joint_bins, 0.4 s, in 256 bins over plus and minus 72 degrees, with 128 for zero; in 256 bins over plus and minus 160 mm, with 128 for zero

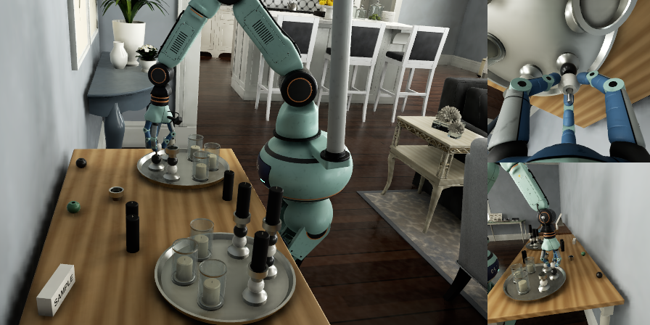R joints 12 28 116 5 26 -30, 426 -95 95, 5 0 -100, 97 23 5, 30, tips 0 -23 145, 20 11 146, -20 11 146. Torso joints 280. Base. Camera 488 1328 650, -24 -89 -39, -97 22 9

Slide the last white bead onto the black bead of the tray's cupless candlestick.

128 131 128 129 125 128 27 128 128 128 128 128 128 128 128 128 128 128 128 128
